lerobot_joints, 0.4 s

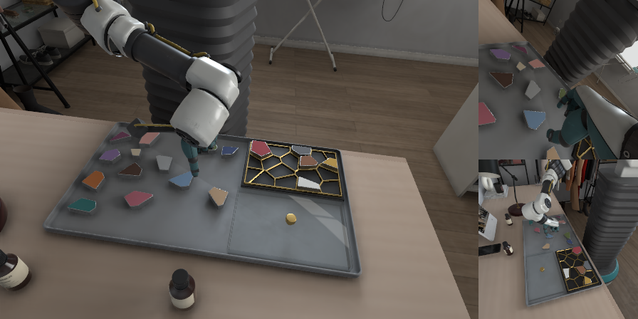R joints -8 56 84 86 -101 -126, 226 -478 69, 0 0 -100, -52 85 0, 31, tips 15 15 124, 15 78 125, 7 44 74, -10 40 66, -21 39 59. Torso joints 429. Base. Camera 488 -883 544, -25 67 -70, 92 40 5
{"j1.pos": -8.1, "j2.pos": 55.6, "j3.pos": 84.5, "j4.pos": 86.1, "j5.pos": -101.0, "j6.pos": -126.4, "grip.pos": 32, "thumb_x.pos": 14.6, "thumb_y.pos": 15.1, "thumb_z.pos": 124.5, "index_x.pos": 15.0, "index_y.pos": 78.4, "index_z.pos": 125.0, "middle_x.pos": 6.6, "middle_y.pos": 43.9, "middle_z.pos": 73.8, "ring_x.pos": -9.9, "ring_y.pos": 39.9, "ring_z.pos": 66.5, "little_x.pos": -21.2, "little_y.pos": 39.4, "little_z.pos": 59.3, "t1.pos": 429.3, "forward.pos": 0.0, "left.pos": 0.0, "turn_left.pos": 0.0}

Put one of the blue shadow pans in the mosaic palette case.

{"j1.pos": -4.5, "j2.pos": 49.9, "j3.pos": 78.4, "j4.pos": 72.4, "j5.pos": -108.1, "j6.pos": -143.0, "grip.pos": 32, "thumb_x.pos": 15.2, "thumb_y.pos": 15.4, "thumb_z.pos": 125.2, "index_x.pos": 15.0, "index_y.pos": 78.4, "index_z.pos": 125.0, "middle_x.pos": 6.6, "middle_y.pos": 43.9, "middle_z.pos": 73.9, "ring_x.pos": -10.0, "ring_y.pos": 40.0, "ring_z.pos": 66.7, "little_x.pos": -20.9, "little_y.pos": 39.4, "little_z.pos": 59.3, "t1.pos": 429.3, "forward.pos": 0.0, "left.pos": 0.0, "turn_left.pos": 0.0}
